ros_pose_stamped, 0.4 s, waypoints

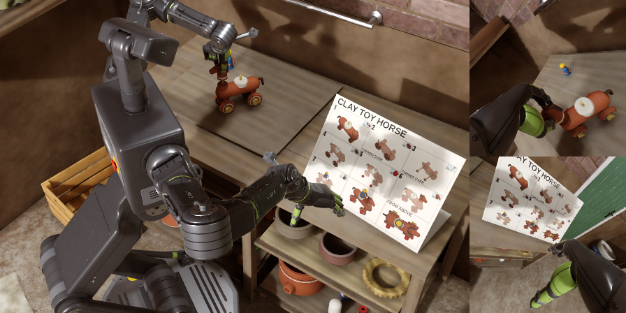R 354 -348 197, 0 0 -100, 100 0 0, 96, tips 15 -12 123, 21 106 124, 4 106 125, -13 107 122, -28 104 102. L 398 350 200, 1 2 -100, -9 -100 -2, 23, tips 15 -29 124, 24 -68 125, 6 -67 125, -10 -42 56, -22 -42 51. Base. Camera -204 -1163 1359, 28 66 -70, 91 -41 -3
right_pose: {position: {x: 0.3540, y: -0.3477, z: 0.1970}, orientation: {x: -0.707, y: -0.707, z: 0.000, w: 0.001}}
right_gripper: {position: 0.0960}
right_thumb: {thumb_x: 0.0150, thumb_y: -0.0120, thumb_z: 0.1231}
right_index: {index_x: 0.0211, index_y: 0.1056, index_z: 0.1242}
right_middle: {middle_x: 0.0040, middle_y: 0.1063, middle_z: 0.1253}
right_ring: {ring_x: -0.0125, ring_y: 0.1067, ring_z: 0.1216}
right_little: {little_x: -0.0281, little_y: 0.1044, little_z: 0.1022}
left_pose: {position: {x: 0.3982, y: 0.3503, z: 0.1996}, orientation: {x: -0.999, y: 0.047, z: -0.006, w: 0.011}}
left_gripper: {position: 0.0231}
left_thumb: {thumb_x: 0.0153, thumb_y: -0.0292, thumb_z: 0.1237}
left_index: {index_x: 0.0235, index_y: -0.0679, index_z: 0.1251}
left_middle: {middle_x: 0.0063, middle_y: -0.0669, middle_z: 0.1250}
left_ring: {ring_x: -0.0101, ring_y: -0.0420, ring_z: 0.0561}
left_little: {little_x: -0.0220, little_y: -0.0422, little_z: 0.0509}
base: {forward: 0.0000, left: 0.0000, turn_left: 0.000}

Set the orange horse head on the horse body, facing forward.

right_pose: {position: {x: 0.3539, y: -0.3477, z: 0.1967}, orientation: {x: -0.707, y: -0.707, z: 0.000, w: 0.001}}
left_pose: {position: {x: 0.3974, y: 0.3506, z: 0.1899}, orientation: {x: -0.999, y: 0.050, z: -0.004, w: 0.012}}
left_gripper: {position: 0.0084}
left_thumb: {thumb_x: 0.0170, thumb_y: -0.0461, thumb_z: 0.1185}
left_index: {index_x: 0.0225, index_y: -0.0595, index_z: 0.1231}
left_middle: {middle_x: 0.0060, middle_y: -0.0587, middle_z: 0.1222}
left_ring: {ring_x: -0.0106, ring_y: -0.0416, ring_z: 0.0568}
left_little: {little_x: -0.0216, little_y: -0.0422, little_z: 0.0508}
base: {forward: 0.0001, left: -0.0002, turn_left: 0.000}
